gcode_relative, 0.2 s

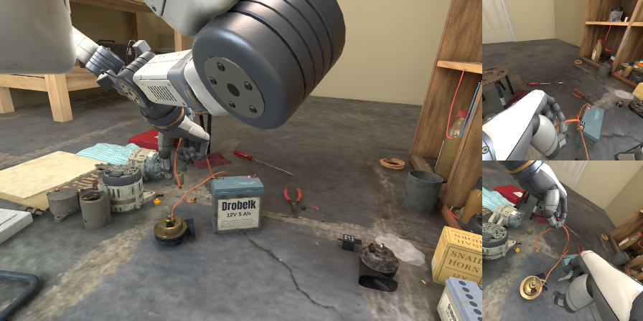R 247 61 203, -7 13 -99, 81 59 2, 17, tips 15 24 124, 15 69 125, 7 44 74, -10 41 66, -21 39 59. L 304 187 245, 33 -49 -81, -84 -54 -1, 0, tips 18 -37 106, 20 -51 107, 7 -45 63, -10 -43 56, -22 -42 51. Camera 116 -474 441, 43 83 -37, 89 -44 4

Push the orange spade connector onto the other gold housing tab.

T1 G91 G1 X0.0 Y0.0 Z0.0 A0.0 B0.0 C0.0 S17.1
T2 G91 G1 X-4.9 Y-5.2 Z4.6 A-1.2 B-0.3 C1.6 S0.3
